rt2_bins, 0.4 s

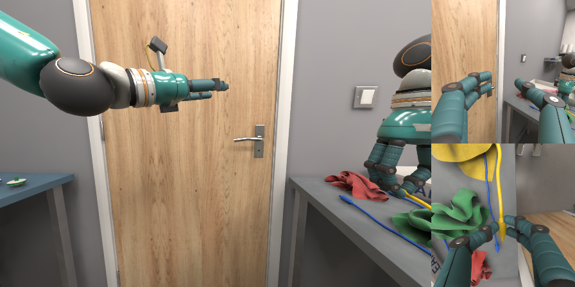R 545 -258 116, 0 2 -100, -15 99 2, 7, tips 0 -15 144, 12 8 146, -12 11 145. L 543 112 318, 82 -56 14, -56 -83 -2, 39, tips 0 29 146, 12 -27 146, -12 -28 147. Base. Camera 198 22 240, 96 24 -14, 24 -97 0

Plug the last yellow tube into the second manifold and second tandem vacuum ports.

0 118 103 176 151 134 91 255 128 128 128 128 128 128 128 128 128 111 60 83 132 147 104 177 128 128 128 128 128 128 128 128 128 128 128 128
